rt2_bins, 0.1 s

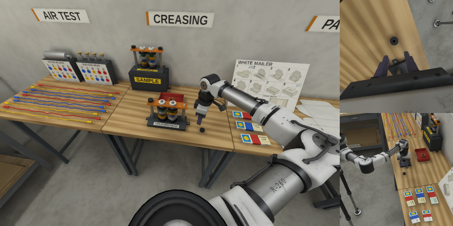R 735 -86 942, 0 1 -100, -96 29 0, 42. Base. Head 8 45. Camera 250 11 1457, 70 10 -71, 14 -99 0

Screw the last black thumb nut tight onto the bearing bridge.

0 127 123 118 128 128 129 157 128 128 128 128 128
